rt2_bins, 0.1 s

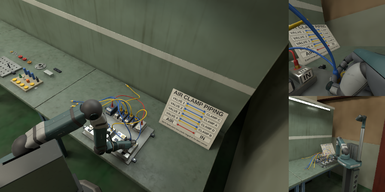R -26 -531 63, 35 -74 -58, -81 -54 20, 0, tips 24 36 105, 19 57 107, 7 45 63. Base. Camera -568 -117 1156, 54 -48 -70, -60 -80 9

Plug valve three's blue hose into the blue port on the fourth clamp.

0 128 128 130 128 128 128 255 128 128 128 128 128 128 128 128 128 128 128 128
